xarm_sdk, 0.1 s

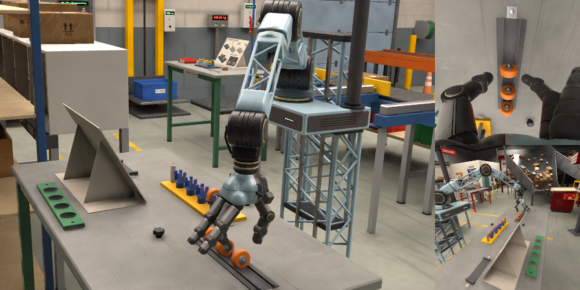R 646 628 79, 0 0 -100, 100 1 0, 60, tips 0 -43 175, 30 125 157, 0 40 178, -30 122 159. Base. Camera 1297 1668 645, -47 -85 -26, -88 47 3
arm.set_servo_cartesian([646.0, 628.0, 79.1, -180.0, -0.2, 90.7])
arm.set_gripper_position(333)
arm.move_thumb(0.0, -42.5, 175.4)
arm.move_index(30.3, 124.6, 157.2)
arm.move_middle(0.0, 40.5, 178.4)
arm.move_ring(-30.3, 122.3, 159.2)
base.move(0.0, 0.0, 0.0)

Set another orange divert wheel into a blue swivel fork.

arm.set_servo_cartesian([647.6, 627.0, 72.8, -180.0, -0.2, 91.2])
arm.set_gripper_position(336)
arm.move_thumb(0.0, -43.3, 175.4)
arm.move_index(30.3, 123.7, 157.7)
arm.move_middle(0.0, 40.4, 178.5)
arm.move_ring(-30.3, 125.2, 156.4)
